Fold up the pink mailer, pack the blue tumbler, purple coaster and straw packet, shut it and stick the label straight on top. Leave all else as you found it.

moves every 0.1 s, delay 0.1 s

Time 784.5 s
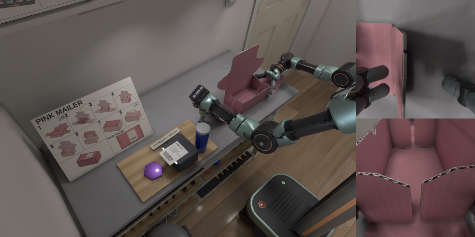C549 R616718497426541446440499580126t500429645i512575646m488570646e702670465 L545719442536589528429545446060t500539638i512462639m488462638e582666371

Ri500493502m500489502
Ri500494502m500492502 L506501503501500499500
Ri500497501 L516503511502499496500
Rt500506502i500501500m500494502 L526504518504499494500
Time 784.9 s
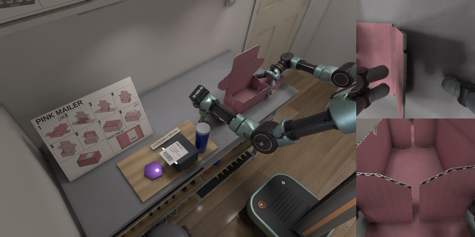C549 R616718497426541446440499580123t500430645i512571647m488568646e702670465 L546719442536589528429546446060t500539638i512462639m488462638e583666371

Rt500505501i500502499m500495501 L531501522506500493500
Rt500504501i500502499 L528492521506500493500
L523482517506500492500
Rt500504501i500501500m500495502 L516471512506500493500
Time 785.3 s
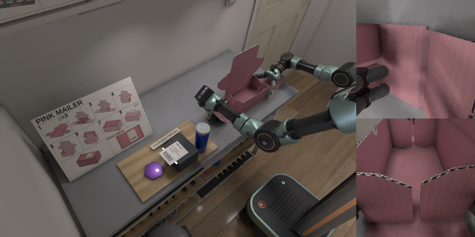C549 R616718497426541446440499580125t500430645i512574646m488570645e702670465 L557719451544583534435556449060t500539638i512462639m488462638e587668374

Rt500503501m500495502 L516463511506500492500
Rm500495502 L518461512506500493500
Rt500506502i500495502m500491503 L521466515505500494500t500497499
R500500498t500509502i500491503m500488503 L515474510t500496499
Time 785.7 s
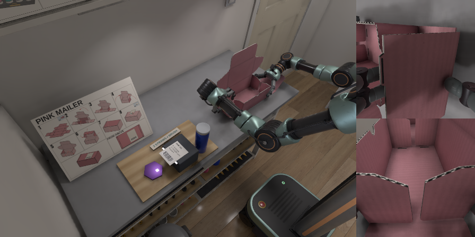C549 R616718497427541446440499580126t500428644i512577645m488571645e702670465 L563706456552575540441566454063t500542638i512462639m488462638e588668374

Rt500510503i500489504m500487503 L499484499
Rt500511503m500487503 L481491485500500500500t500497500
Rt500509502i500496501m500492502 L469493475499500501500
Rt500507502i500501500m500494502 L472494476
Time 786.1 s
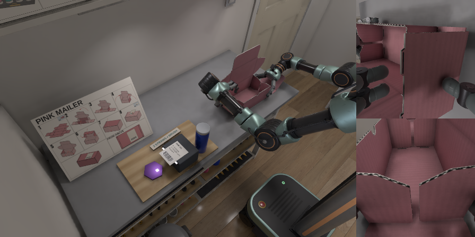C549 R617718497426541446440499580122t500430645i512571647m488568646e702670465 L562698455554573542442568455059t500538637i512462639m488462638e584667372

Rt500505501i500503499 L484496486t500501500
Rt500504501i500503499m500495501
Rt500503501i500502499m500495501
Rm500495501
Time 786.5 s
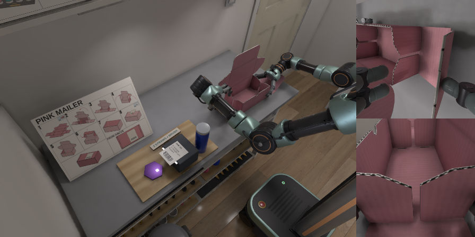C549 R616718497426541446440499580125t500430645i512574646m488570646e702670465 L556697450553574541442567455059t500538637i512462639m488462638e581665370

Rt500503501i500501500m500495501
Rm500495501 L499498498499500501500t500498498i500504494m500504494
Rt500506502i500496502m500492503 L488491490497500504500t500488492i500512492m500512492
Rt500509502i500491503m500489503 L476485481495500507500i500512494m500512494
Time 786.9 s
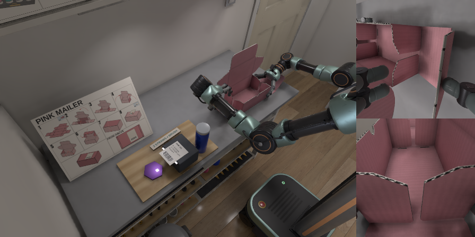C549 R616718496427541446440499580126t500428644i512577645m488571645e701670465 L556696449553575540441566454055t500537636i512465635m488465635e580665370

L469493474494500508500t500492495i500511497m500510497
Ri500493503m500489503 L468507474493500509500m500506499
Rt500507502i500498501m500493502 L471522476493500509500t500498500
Rt500505502i500501500m500494502 L477533481494500508500t500497500
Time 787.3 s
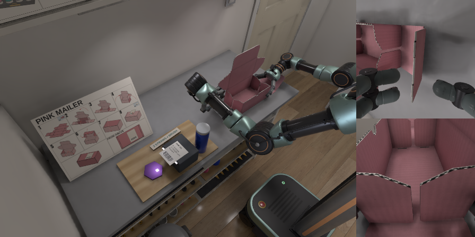C549 R616718496426541446440499580123t500430645i512572647m488569646e702670465 L544695441545583535435556449034t500527629i512476631m488476631e575662367

Rt500504501i500502499m500495501 L488539488494500507500t500496500
Rt500503501i500502499m500495501 L498538497495500507500
Rm500496501 L507533505496500506500
Ri500501500 L513527509497500504500
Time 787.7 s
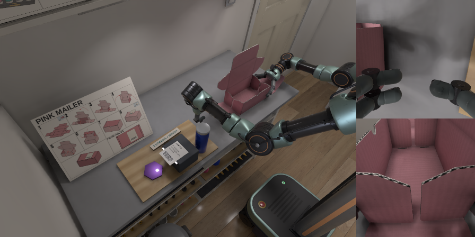C549 R616718496426541446440499580126t500430645i512575645m488570645e702670465 L537710436536589528430545445029t500523629i512478631m488478631e576663367

Rt500506502i500496502m500491503 L518518512498500503500
Rt500508502i500492503m500489503 L520510514
Ri500491503 L522502517
Rt500509503 L526497519
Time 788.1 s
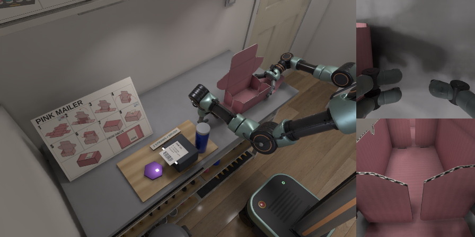C549 R616718497426541446440499580125t500429644i512574646m488569646e702670465 L545719441532591525428541444028t500523629i512478631m488478631e584667372

Rt500507502i500498501m500493502 L529489521500500498500
Rt500505502i500501500m500494502 L532482524501500495500
Ri500502499m500495501 L533477525502500494500
Rt500504501i500502499m500495501 L533475525502500493500
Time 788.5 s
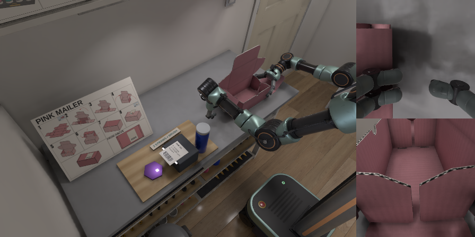C549 R616718497426541446440499580124t500430645i512573646m488569646e702670465 L555715449535590525429543444027t500523629i512479631m488478630e589668376

Rt500504501 L533477525502500491500
Rm500495502 L533482526503500491500i500497501m500498502
Rt500503501 L530489523503500493500
Rt500505501i500498501m500493502 L527497519502500495500i500499500
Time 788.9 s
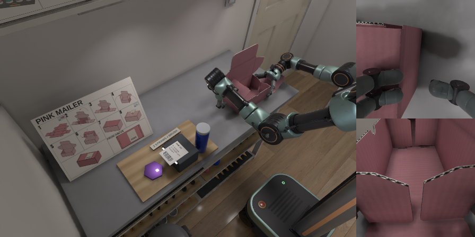C549 R616719497427541446440499580126t500429644i512576645m488571645e702670465 L570705461546584529435554446027t500523629i512478630m488479630e595668384

Rt500508502i500494503m500490503 L519507513501500499500
Rt500511503i500490504m500487503 L512515508499500502500m500497502
Rt500512503i500488504m500486503 L506523502497500504500m500496503
Rt500510503i500491503m500487503 L502525500496500505500
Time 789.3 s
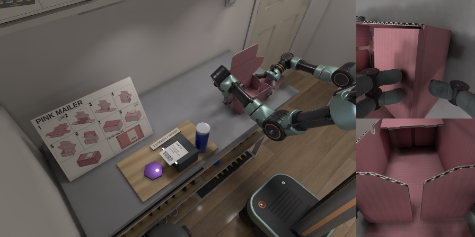C549 R617718497426541446441499580123t500430645i512573647m488569646e702670465 L577708466546584529436555446028t500523629i512477631m488477630e600668387

Rt500508502i500498501m500492502 L500525498496500505500
Rt500506502i500502500m500494502 L500520499496500505500i500501500m500501500
Rt500505501i500503499m500495501 L500513498i500502500m500502500
Rt500504501i500502499m500495501
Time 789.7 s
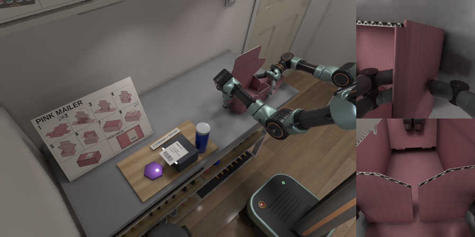C549 R617718497426541446440499580123t500430645i512572647m488569646e702670465 L577717466541587525432548444030t500523629i512476631m488475632e602669388

Rt500503501i500502499m500496501 L499501498i500503500m500503499
Ri500502499m500495502 Lm500504499
Rt500502501i500502499
Rm500496502 Lt500499500i500502500m500503499
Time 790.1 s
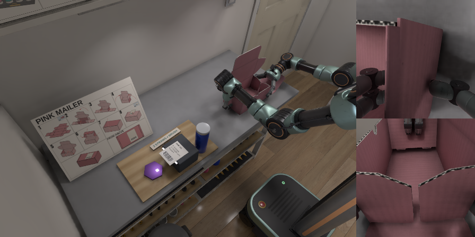C549 R616719496427541446440499580125t500430645i512575646m488570646e702670465 L577718466540588524432547444030t500523629i512477631m488476632e602669389

Rt500501500i500500501m500498500 L499501498501500500500t500496500i500501500m500501499
Rt500499500i500499501m500501500 L499501498501500499500
Rt500498500i500501500m500502499 L498502498t500501500m500502499
Rt500497500i500502499m500503500 L498503498t500498499i500506498m500507498
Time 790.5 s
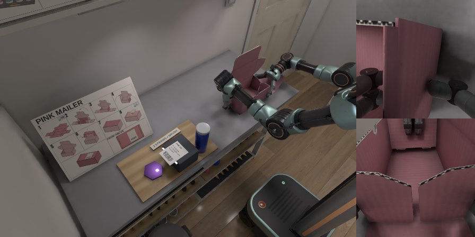C549 R616719496426541446440499580126t500429645i512576646m488570645e702670465 L577718466541588525432547444028t500521629i512476631m488475631e602669388

Ri500499500 L498503497t500495497i500509496m500510496
Ri500497500m500503500 L498502496t500492496i500510496m500510496
Ri500497501m500501501 L498502496i500508497m500508497
Rt500500501i500498501m500500501 L498501497t500493497m500507498
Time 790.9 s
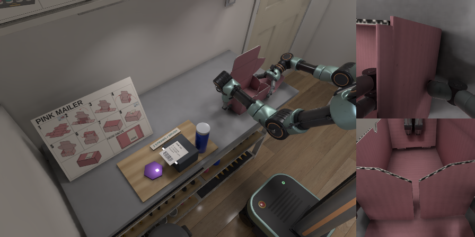C549 R616719497427541446440499580126t500426645i512574646m488574645e702670465 L576719465541588525432548444023t500520628i512480630m488479629e601669388

Rm500498501 L499500498501500499500i500506498
L499501499t500494498i500506498m500507499
L500504499t500494498i500507498
L500507499500500500500t500494498m500507498
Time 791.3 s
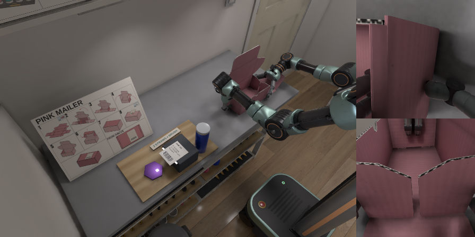C549 R616719496427541446440499580126t500426646i512573647m488573646e702670465 L576720465542587525433548444020t500518627i512481629m488481629e601669388

L500511499i500507498m500507498
L501514500t500496500i500507498m500507498
Ri500499500 L502516500
L502516499
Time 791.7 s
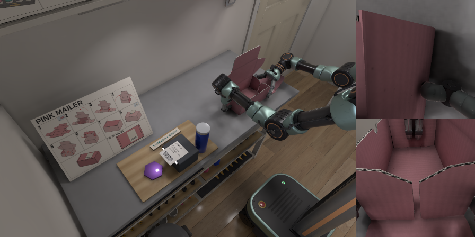C549 R616718496426541446440499580126t500426646i512573647m488573646e701670465 L575723465541588526432548444012t500514624i512484629m488484629e600668388

L503517499
L503516499
L504516499
Rm500499501
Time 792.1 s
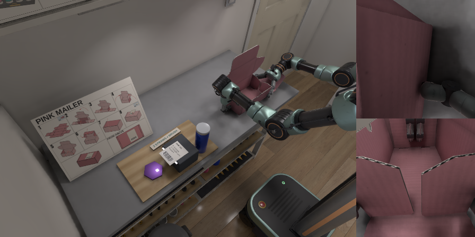C549 R617718496426541446440499580126t500426646i512574646m488573646e701670465 L575723465539588526431547445010t500513625i512486628m488485629e600668388

Rt500501500i500497501
Lt500500502i500501500m500502500
Lt500502503i500499501m500499501
L504517498
Ri500497502 L504519498
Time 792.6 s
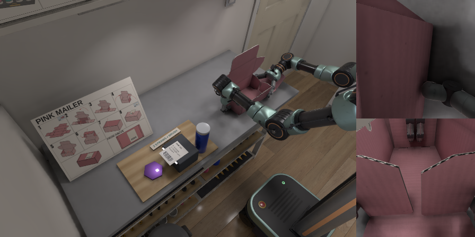C549 R617718496426541446440499580126t500426645i512573646m488573647e701670465 L575724466539588526431547445015t500516627i512485629m488483630e601668388

hold
Ri500496502 L504516498
Ri500495502 L504517498
Ri500494502
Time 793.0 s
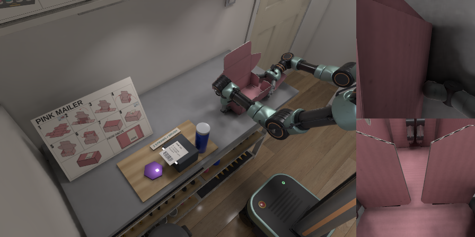C549 R617718496426541446440499580126t500426645i512575646m488573647e701670465 L575725465538589526431546444014t500515626i512485629m488483630e600668388

hold
Ri500493502m500499500
L504516498
R499498500 L502511498500501496500
R499495500 L501505498
R499492500i500494502 L500498499500501496500
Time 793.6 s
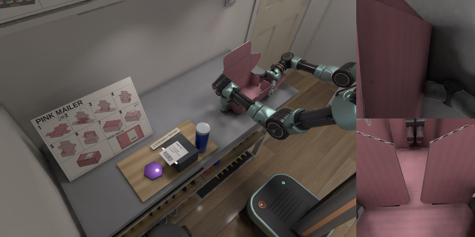C549 R617718496426541446440499580126t500426645i512573646m488572647e701670465 L575725465539589525431546445014t500515627i512485629m488484630e601668388

R500489499i500494502 L501492499
R501488499 L501488499t500501501i500499500
R501490499m500501500 L501487498t500498500i500502500m500503500
R501494498 L501491498t500497499
